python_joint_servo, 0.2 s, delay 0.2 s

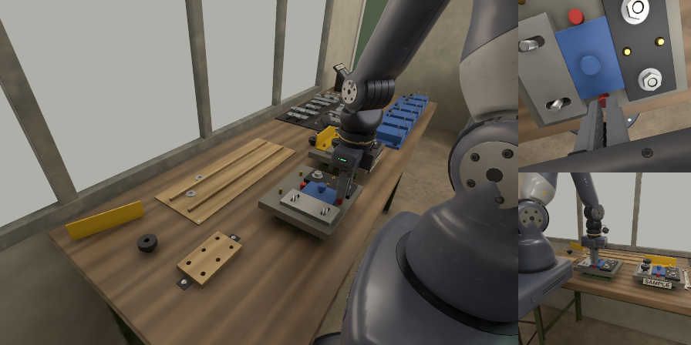R joints 35 31 127 1 22 -34, 274 -147 86, 0 1 -100, -2 -100 -1, 7. Torso joints 535. Base. Camera 157 352 438, 48 -69 -54, -81 -58 2
arm.servo_j([0.606, 0.537, 2.218, 0.012, 0.389, -0.600])
arm.gripper.move(0.007)
torso.move(0.535)
base.move(0.000, 0.000, 0.000)

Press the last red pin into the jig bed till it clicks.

arm.servo_j([0.605, 0.542, 2.218, 0.012, 0.384, -0.600])
arm.gripper.move(0.000)
